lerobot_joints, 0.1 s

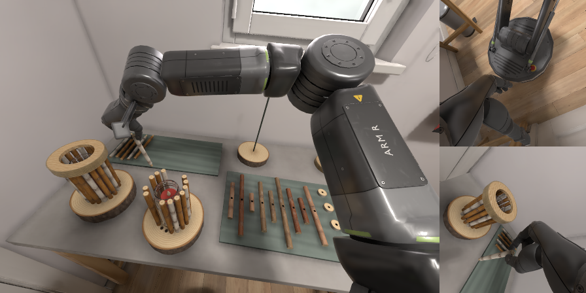R joints 129 20 -106 92 90 -50 10, 568 26 991, 32 -16 -93, 48 88 1, 0, tips 15 36 124, 16 58 125, 6 45 63, -10 43 56, -22 42 51. L joints 12 62 -43 138 51 -85 -54, 220 263 639, 16 45 -88, 38 79 48, 96, tips 15 12 123, 21 -106 124, 4 -106 125, -13 -107 122, -28 -104 102. Torso joints 180. Base. Head -24 32. Camera 159 -35 1270, 67 -35 -65, -40 -91 7
{"right_j1.pos": 128.9, "right_j2.pos": 19.5, "right_j3.pos": -105.9, "right_j4.pos": 92.3, "right_j5.pos": 90.2, "right_j6.pos": -49.6, "right_j7.pos": 10.3, "right_grip.pos": 0, "right_thumb_x.pos": 15.1, "right_thumb_y.pos": 36.4, "right_thumb_z.pos": 124.2, "right_index_x.pos": 15.8, "right_index_y.pos": 58.4, "right_index_z.pos": 125.0, "right_middle_x.pos": 6.2, "right_middle_y.pos": 45.2, "right_middle_z.pos": 62.7, "right_ring_x.pos": -9.9, "right_ring_y.pos": 42.7, "right_ring_z.pos": 56.2, "right_little_x.pos": -21.9, "right_little_y.pos": 41.5, "right_little_z.pos": 51.0, "left_j1.pos": 12.1, "left_j2.pos": 61.8, "left_j3.pos": -42.8, "left_j4.pos": 137.7, "left_j5.pos": 50.7, "left_j6.pos": -85.3, "left_j7.pos": -54.0, "left_grip.pos": 100, "left_thumb_x.pos": 15.1, "left_thumb_y.pos": 12.0, "left_thumb_z.pos": 123.1, "left_index_x.pos": 21.1, "left_index_y.pos": -105.7, "left_index_z.pos": 124.2, "left_middle_x.pos": 4.0, "left_middle_y.pos": -106.2, "left_middle_z.pos": 125.3, "left_ring_x.pos": -12.5, "left_ring_y.pos": -106.9, "left_ring_z.pos": 121.5, "left_little_x.pos": -28.1, "left_little_y.pos": -104.4, "left_little_z.pos": 102.2, "t1.pos": 179.7, "forward.pos": 0.0, "left.pos": 0.0, "turn_left.pos": 0.0, "pan.pos": -24.2, "tilt.pos": 32.0}

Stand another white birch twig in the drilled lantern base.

{"right_j1.pos": 129.8, "right_j2.pos": 22.9, "right_j3.pos": -103.5, "right_j4.pos": 97.8, "right_j5.pos": 95.4, "right_j6.pos": -51.3, "right_j7.pos": 12.7, "right_grip.pos": 0, "right_thumb_x.pos": 15.9, "right_thumb_y.pos": 46.2, "right_thumb_z.pos": 121.2, "right_index_x.pos": 17.3, "right_index_y.pos": 48.7, "right_index_z.pos": 121.9, "right_middle_x.pos": 6.1, "right_middle_y.pos": 45.4, "right_middle_z.pos": 62.2, "right_ring_x.pos": -9.9, "right_ring_y.pos": 43.0, "right_ring_z.pos": 55.9, "right_little_x.pos": -21.6, "right_little_y.pos": 41.7, "right_little_z.pos": 50.8, "left_j1.pos": 12.0, "left_j2.pos": 61.7, "left_j3.pos": -42.9, "left_j4.pos": 137.4, "left_j5.pos": 50.6, "left_j6.pos": -85.1, "left_j7.pos": -54.2, "left_grip.pos": 100, "left_thumb_x.pos": 15.1, "left_thumb_y.pos": 12.0, "left_thumb_z.pos": 123.1, "left_index_x.pos": 21.1, "left_index_y.pos": -105.6, "left_index_z.pos": 124.2, "left_middle_x.pos": 4.0, "left_middle_y.pos": -106.2, "left_middle_z.pos": 125.3, "left_ring_x.pos": -12.5, "left_ring_y.pos": -106.9, "left_ring_z.pos": 121.5, "left_little_x.pos": -28.1, "left_little_y.pos": -104.4, "left_little_z.pos": 102.2, "t1.pos": 181.1, "forward.pos": -0.1, "left.pos": 0.1, "turn_left.pos": 0.0, "pan.pos": -24.2, "tilt.pos": 32.0}
